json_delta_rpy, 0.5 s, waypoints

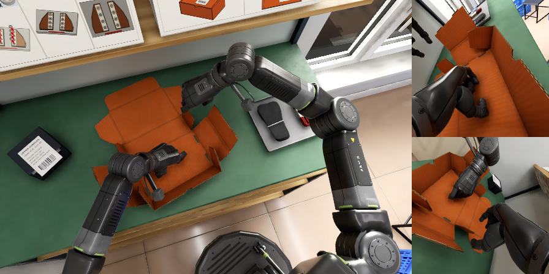R 623 -157 984, 24 -4 -97, 21 98 1, 32, tips 15 14 124, 15 79 125, 6 43 74, -10 40 66, -21 39 59. L 546 -1 848, 0 0 -100, -5 100 0, 24, tips 16 -20 106, 16 -74 107, 6 -44 73, -10 -40 65, -22 -39 59. Base. Camera 308 65 1652, 29 -26 -92, -61 -79 3

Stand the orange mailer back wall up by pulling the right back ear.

{"right": {"position": {"x": 35.1, "y": 11.1, "z": -44.8}, "rotation": {"roll": -0.6, "pitch": 1.0, "yaw": 0.0}, "grip": 0.21, "thumb": {"thumb_x": 0.0, "thumb_y": 4.6, "thumb_z": -0.1}, "index": {"index_x": 0.1, "index_y": -4.5, "index_z": 0.1}, "middle": {"middle_x": 1.0, "middle_y": -0.1, "middle_z": -0.1}, "ring": {"ring_x": -1.0, "ring_y": 0.0, "ring_z": 0.0}, "little": {"little_x": 0.0, "little_y": 0.0, "little_z": 1.0}}, "left": {"position": {"x": -1.2, "y": 0.9, "z": -15.0}, "rotation": {"roll": 0.2, "pitch": 0.2, "yaw": -0.1}, "grip": 0.34, "thumb": {"thumb_x": -0.4, "thumb_y": 5.6, "thumb_z": 0.1}, "index": {"index_x": -1.1, "index_y": -5.6, "index_z": 0.8}, "middle": {"middle_x": 0.0, "middle_y": -0.1, "middle_z": 0.8}, "ring": {"ring_x": 0.0, "ring_y": -0.2, "ring_z": 0.8}, "little": {"little_x": 0.2, "little_y": -0.1, "little_z": 0.8}}, "base": {"forward": 0.0, "left": 0.1, "turn_left": 0.0}}
